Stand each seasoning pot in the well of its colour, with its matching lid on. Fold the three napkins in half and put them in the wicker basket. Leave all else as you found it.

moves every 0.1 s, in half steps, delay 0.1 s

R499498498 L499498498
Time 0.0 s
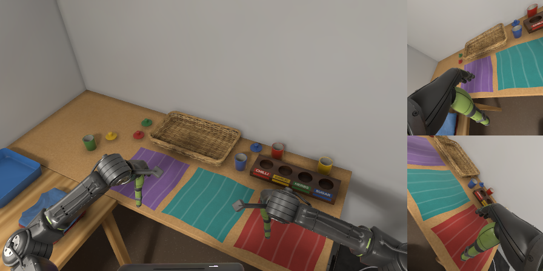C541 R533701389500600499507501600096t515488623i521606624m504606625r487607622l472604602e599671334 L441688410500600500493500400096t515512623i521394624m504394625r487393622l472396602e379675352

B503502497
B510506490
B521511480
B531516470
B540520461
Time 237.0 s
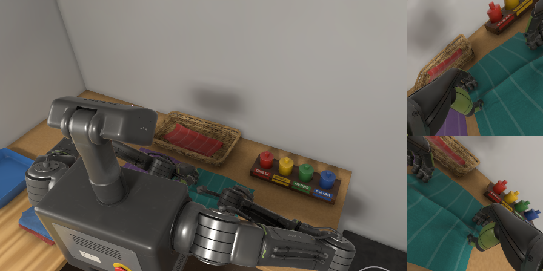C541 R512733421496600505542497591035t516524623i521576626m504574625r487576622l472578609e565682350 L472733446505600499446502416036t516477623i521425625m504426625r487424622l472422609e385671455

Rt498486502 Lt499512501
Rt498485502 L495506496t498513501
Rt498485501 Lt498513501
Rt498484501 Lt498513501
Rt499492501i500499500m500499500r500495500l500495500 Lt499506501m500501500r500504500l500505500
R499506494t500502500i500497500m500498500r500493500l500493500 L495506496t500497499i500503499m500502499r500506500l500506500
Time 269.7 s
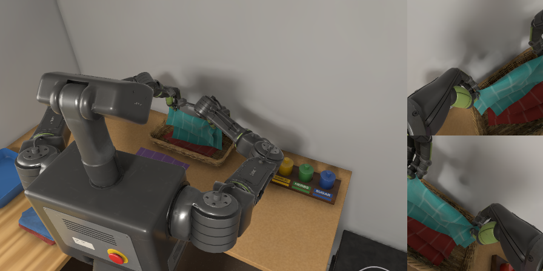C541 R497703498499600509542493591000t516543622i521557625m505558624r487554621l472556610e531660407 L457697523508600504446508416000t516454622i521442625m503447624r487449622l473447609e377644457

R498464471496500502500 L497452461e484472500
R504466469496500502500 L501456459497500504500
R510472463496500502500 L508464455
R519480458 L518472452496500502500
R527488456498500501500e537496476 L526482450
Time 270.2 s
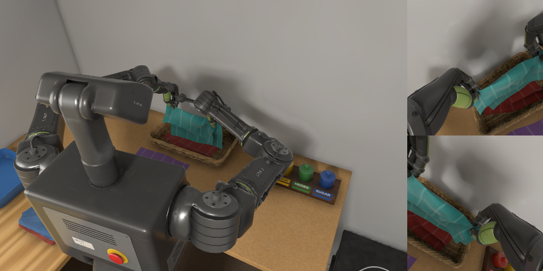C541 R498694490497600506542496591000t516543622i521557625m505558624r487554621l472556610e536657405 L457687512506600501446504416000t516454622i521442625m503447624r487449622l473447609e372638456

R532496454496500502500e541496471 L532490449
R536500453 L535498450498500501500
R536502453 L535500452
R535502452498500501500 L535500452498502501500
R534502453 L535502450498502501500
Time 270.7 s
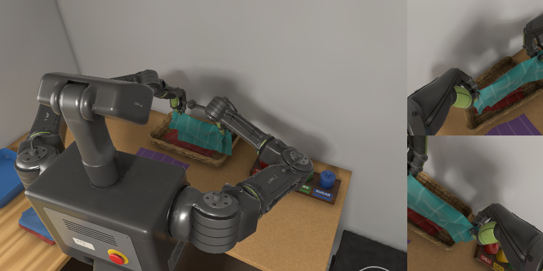C541 R507694478497600504542497591000t516543622i521557625m505558624r487554621l472556610e547657396 L465685499505600500446503416000t516454622i521442625m503447624r487449622l473447609e374637457

R535502454498500501500 L533502451498500501500e528496506
R535502454 L535500450
R535502454498500501500 L535500450498500501500
R534504453 L533504451
R536504456498500501500 L535504454
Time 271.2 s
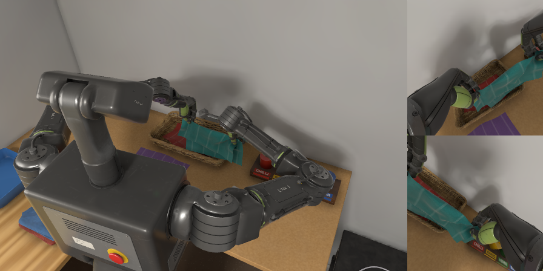C541 R516695465496600503542499591000t516543622i521557625m505558624r487554621l472556610e557658384 L475686486505600498446501416000t516454622i521442625m503447624r487449622l473447609e381637458

R535512459 L536508456498500501500
R532522463496500502500 L534518462496500502500
R532530467495500503500 L531528470495500503500
R530538475493500504500 L530536475495500503500e537510501
R525542480493500504500e511506474 L527540479493500504500e536514499
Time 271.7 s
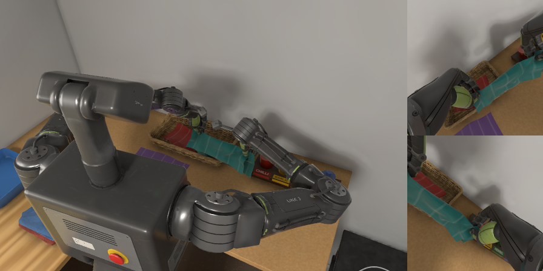C541 R526701455494600500542502591000t516543622i521557625m505558624r487554621l472556610e564659372 L484692476503600495446497416000t516454622i521442625m503447624r487449622l473447609e390640459

R520542478491500505500e508502480 L518544479491500505500e530522497
R513536477489500506500 L508544473491500505500
R500532479488500507500 L497544468489500506500
R493522479487500505500 L487542466488500507500
R489518479487500505500 L479540466487500505500
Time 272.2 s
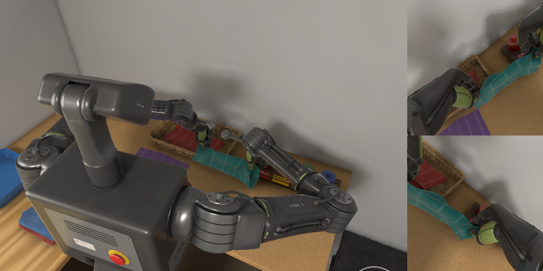C541 R529712449489599490541513590000t516543622i521557625m505558624r487554621l472556610e565660366 L487704469498599486446487417000t516454622i521442625m503447624r487449622l473447609e397645458

R487516480488500507500 L479538464487500505500
R486514478488500507500 L478534462488500507500
R485514476488500507500 L477532460489500508500
R486512478489500506500 L478528462489500506500e496510497
R488508482491500505500 L482522466491500505500
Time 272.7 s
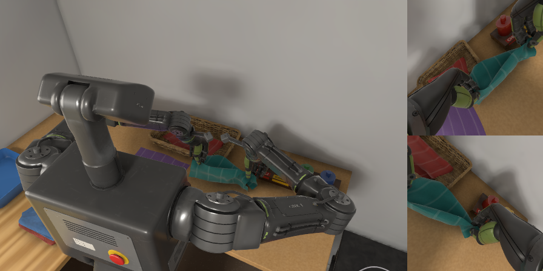C541 R526716444483597480540525588000t516543622i521557625m505558624r487554621l472556610e565662366 L482713460492597476447476419000t516454622i521442625m503447624r487449622l473447609e396650457

R491504487495500503500 L486514478493500504500
R495502491496500502500 L491508487
R497500495 L494502494498500501500
hold
hold
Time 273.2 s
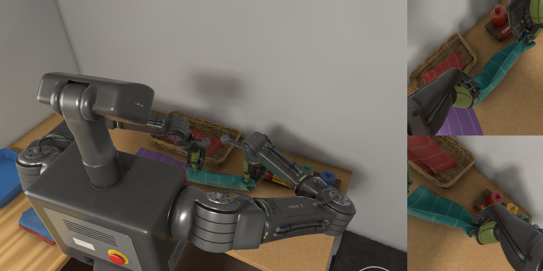C541 R525718440481595475539531587000t516543622i521557625m505558624r487554621l472556610e565662365 L479717454489595471448470420000t516454622i521442625m503447624r487449622l473447609e395652457

L499498498
hold
R496496500 L497498499
R494496501 L497500499
hold
R497498499 L497498499
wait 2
R497496495 L496496497
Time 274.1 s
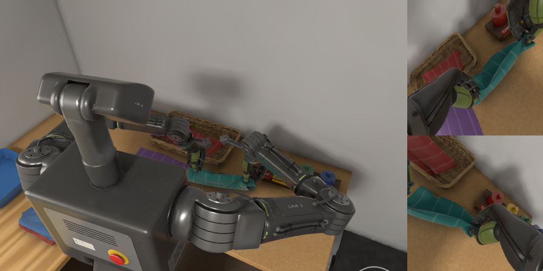C541 R524718441481595475540531587000t516543622i521557625m505558624r487554621l472556610e565662366 L479718454489595471448469420000t516454622i521442625m503446624r487449622l473447609e395652457

R495494491502500499500 L494496494502500499500
R490492485505500497500 L493492490505500497500
R486488478507500496500 L490490485506500494500
R485486472507500496500 L488488482506500494500
R484488470509500495500 L489490479509500495500
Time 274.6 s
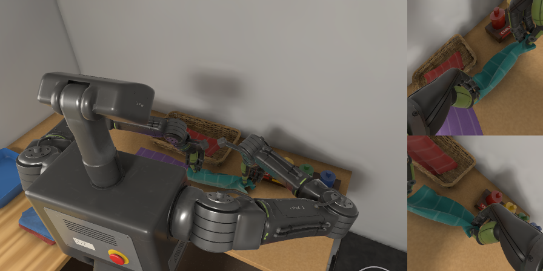C541 R522716437482596479540527588000t516543622i521557625m505558624r487554621l472556610e566662363 L478716452492596474447474419000t516454622i521442625m503447624r487449622l473447609e393652457

R484496470511500494500 L488496477511500494500
R485504472511500494500 L485506476511500494500
R488514477509500495500 L486514478511500494500
R489522483509500495500 L487522480509500495500
R490524485509500495500 L487526480509500495500e495516496
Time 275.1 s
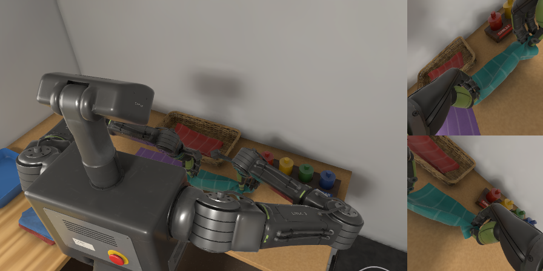C541 R519717431487598488541516590000t516543622i521557625m505558624r487554621l472556610e567663357 L475718446497599483446484417000t516454622i521442625m503447624r487449622l473447609e389654456

R490524485509500495500 L487526480509500495500
R489524483509500495500 L486524478509500495500
R489522483509500495500e498508488 L485522476509500495500
R488522482509500495500 L485520476509500495500
R488520482509500495500 L487518475509500495500
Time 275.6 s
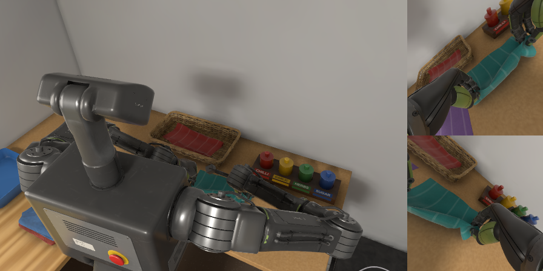C541 R517724427492600496542507591000t516543622i521557625m505558624r487554621l472556610e566667353 L472725441502600491446493416000t516454622i521442625m503447624r487449622l473447609e388659455

R489520479509500495500 L484520474507500496500
R489518479509500495500 L485518472507500496500
R488516482506500494500 L485516476507500496500
R490514485505500497500 L489512479507500496500
R492508489504500498500 L491510487
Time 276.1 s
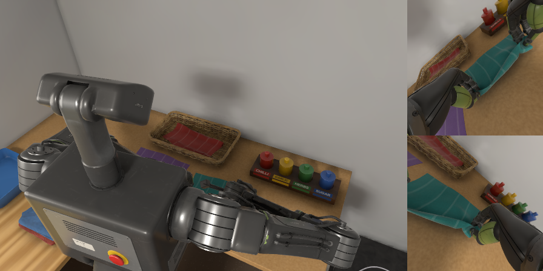C541 R515730422496600503542499591000t516543622i521557625m505558624r487554621l472556610e565670349 L469730435505600498446501416000t516454622i521442625m503447624r487449622l473447609e386666452

R495504491504500498500 L493506490502500499500
L495502496502500499500
R497500499
Rr500499500
hold
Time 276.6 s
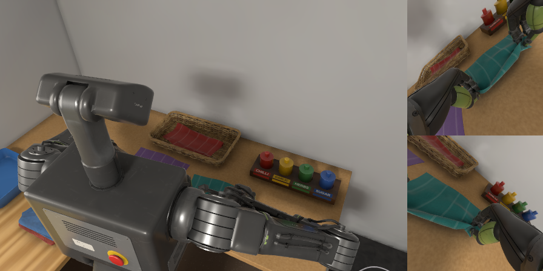C541 R514731421497600505542496591000t516543622i521557625m505558625r487554621l472556610e564671348 L468731433506600500446504416000t516454622i521442625m503446624r487449622l473447609e386668451

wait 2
Rt501514494i500491497r500501500 Lt501489495i500512496m501504499r500499500
R499496498t500504499i500497499m499499500r500504500l500504500 L497498499t500499499i500506498m501499500r500495500l499495501
Rt499493501i500502500m499502500r500508500l500506500 Lt499510502i500499500m501494501r500490500l500492500
R498496496t499487502i500507501m500506501r500509500l500509500 L497498499t498513503i500496500m500491501r501492499
R496496497t499483502i500509501m500508501r500509500 L496496497t498518503i500491500m500489501r500489500l500491500
R496496497t500489502i500507501m500506501l500506500 Lt499510501i500494500m500494500r500494500l500493500
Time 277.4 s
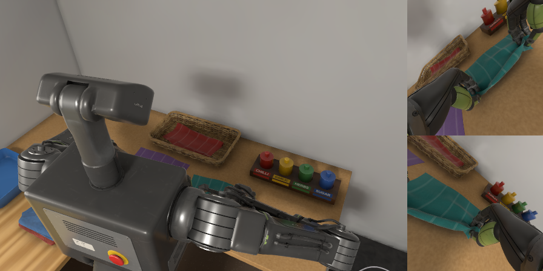C541 R514731421497600505542496591011t515535624i521561625m504562625r487562621l472563610e564671348 L468731433506600500446504416009t515464624i521440625m504440625r488441621l473440609e386668451

R496494497t500492501i500506500m500506500r500506500l500507500 L498496496t500509500i500492500m500493500r500491500l500490500
R498494496t500496500i500504500r500505500l500506500 L498494496t500503500i500496500m500496500r500495500l500494500
R498492496t500495500i500506500m500506500r500507500l500507500 L498492496t500507500i500493500m500493500r500492500l500492500e503492505
R496490497i500504500m500503500r500504500 L496490497t500504500i500496500r500495500
R496484497t500495500i500505500m500505500r500505500l500505500 L498484496t500506500i500495500m500494500r500494500l500494500
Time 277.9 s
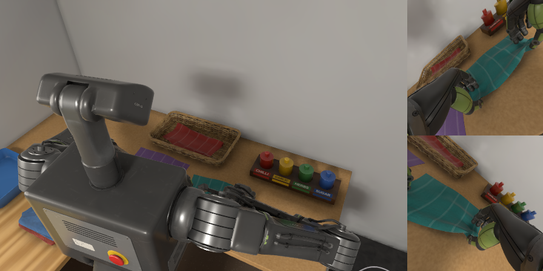C541 R514730420497600505542496591032t515524625i521570626m504571626r487571621l472573610e564671348 L467730433506600500446504416031t515476624i521430625m504430625r487429622l472428609e386667451

R496480497 L499480498r500497500
R499484498 L497484499
Li500499500
hold
hold
R497490499t500499500i500501500m500501500r500501500l500501500 L500490500i500499500r500499500l500499500
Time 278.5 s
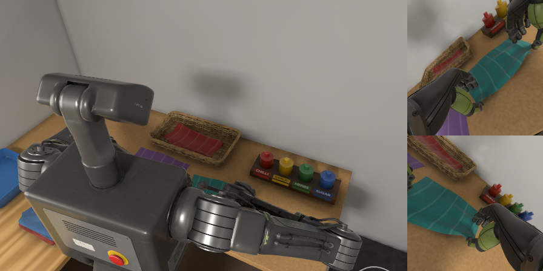C541 R514727420497600505542496591040t515520625i521574626m504574626r487575621l472576610e565670348 L467727433506600500446504416040t515481624i521426625m504425626r487425621l472423609e386666452

R497480499t500497500i500503500m500503500r500503500l500503500 L498480501t500503500i500497500m500498500r500497500l500497500
R496464502497500499500 L496464505498500501500
R493450504t500496500i500504500m500504500r500504500l500504500e505482522 L491452509t500504500i500496500m500496500r500496500l500496500e491466514
R474450514498500501500 L478452523498500501500
R457462525498500501500t500497500i500503500m500503500r500503500l500503500 L461462537t501503500i500497500m500497500r500497500l500497500
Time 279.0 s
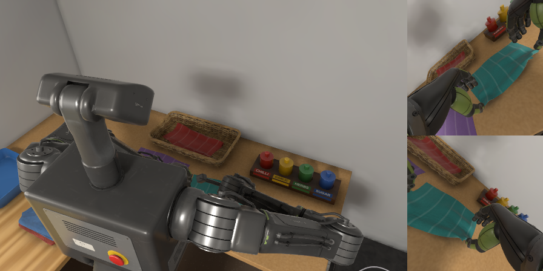C541 R513718421497600504542497591047t515516625i521578626m504578626r487579621l472580610e566668350 L466718434506600499446503416047t514484624i521422625m504422626r487422621l472419609e385662454

R443480533 L447480544
R436492536t500497500i500502500m500502500r500502500l500502500 L439494546t500503500i500498500m500498500r500498500l500498500
R434500537e454532575 L438500544t500502500e419470484
R436500536t500498500i500502500m500502500r500502500l500502500e452526571 L440500545t500502500i500498500m500498500r500498500l500498500e423468480
R437500536e447524567 L441500547m500498500r500498500e425470474
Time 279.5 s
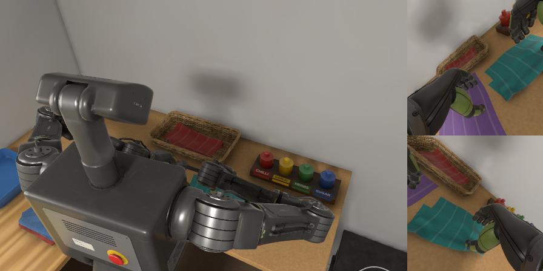C541 R497715431496600503542499591053t515513625i521581626m504581626r487581621l472583610e557675368 L452715447505600499446502416053t515487624i521419625m504419626r487419621l472416609e366653452

R437500536t500498500i500502500m500502500r500502500l500502500e444520561 L441502547t500502500i500498500m500497500r500497500l500498500
R436500536e442518558 L441500547i500498500m500498500r500498500
R436500536t500497500i500502500m500502500r500502500l501502500e442514553 L441500547498500501500t500502500i500498500m500498500r500498500l500498500
R437502536e440510550 L440500545t500502500
R439500535i500502500m500502500r500502500l500502500e440508545 L442500544t500502500i500498500m500498500r500498500l501498500
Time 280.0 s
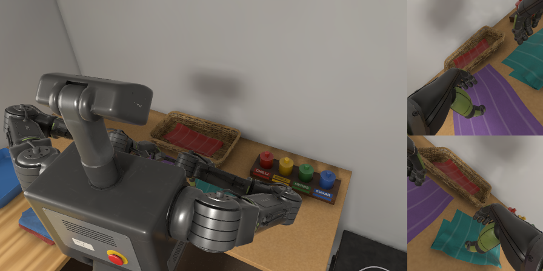C541 R479716441496600503542499591058t514510625i521583626m504584626r487584621l472586610e541681385 L435716460505600498446501416058t515489624i521417625m504416626r487416621l472413609e347645444

R437500536t501499500e439506544 L443500546t500502500
R437500536t501498500i500502500m500502500r500502500l500502500e438502542 L443500546t500502500i500498500m500498500r500498500l500499500
R439500535e438500537 L442500544t500502500l500499500
R441500534t500498500i500502500m500502500r500502500l500501500e439498535 L444500543t500502500i500498500m500498500r500498500
R446500531e445496529 L449500541l500499500
